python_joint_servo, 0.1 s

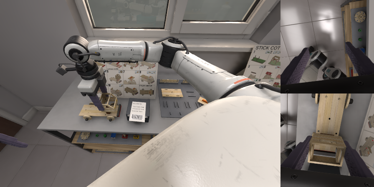R joints 86 18 -81 88 -94 97 15, 472 -42 117, 0 0 -100, 82 -57 0, 71. L joints 103 65 -96 120 -82 93 -70, 380 280 147, -1 1 -100, 82 -57 -1, 86. Torso joints 267. Base. Head -33 49. Camera 135 -43 499, 55 -36 -75, -55 -84 0
right.servo_j([1.499, 0.307, -1.415, 1.542, -1.645, 1.697, 0.259])
right.gripper.move(0.071)
left.servo_j([1.801, 1.130, -1.668, 2.100, -1.426, 1.631, -1.215])
left.gripper.move(0.086)
torso.move(0.267)
base.move(0.000, 0.000, 0.000)
head.move(-0.578, 0.850)

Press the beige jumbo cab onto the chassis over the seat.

right.servo_j([1.461, 0.312, -1.438, 1.548, -1.680, 1.656, 0.256])
right.gripper.move(0.061)
left.servo_j([1.801, 1.131, -1.668, 2.099, -1.426, 1.630, -1.216])
